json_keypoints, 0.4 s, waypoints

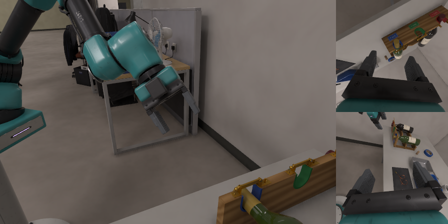R 508 -284 264, 80 50 -33, 60 -67 44, 94. L 823 31 189, 62 -22 -76, 78 32 54, 70. Camera 946 -373 407, -31 85 -43, 94 33 -3
{"right": {"points": [411.5, -344.0, 303.5, 473.5, -245.5, 239.5, 541.8, -322.0, 289.3]}, "left": {"points": [749.0, 56.5, 279.5, 858.0, 45.2, 213.1, 788.2, 16.2, 164.3]}}

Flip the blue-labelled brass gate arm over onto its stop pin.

{"right": {"points": [411.5, -344.3, 303.4, 473.4, -245.6, 239.5, 541.7, -322.2, 289.2]}, "left": {"points": [784.5, -14.3, 260.0, 898.4, -31.1, 203.6, 838.8, 2.4, 145.1]}}
